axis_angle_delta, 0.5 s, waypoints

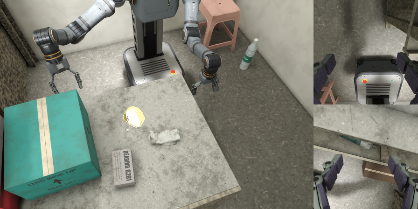R 543 -548 806, 44 6 -90, 23 -97 5, 84. L 596 96 593, 0 0 -100, 0 -100 0, 106. Camera 1212 -388 1590, -52 18 -84, 32 95 1

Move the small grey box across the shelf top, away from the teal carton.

right position: 6.4 13.3 4.7; rotation: 0.05 -0.92 0.40 14.1; gripper: 8.7
left position: 0.0 0.0 0.0; rotation: -0.92 -0.39 0.04 0.1
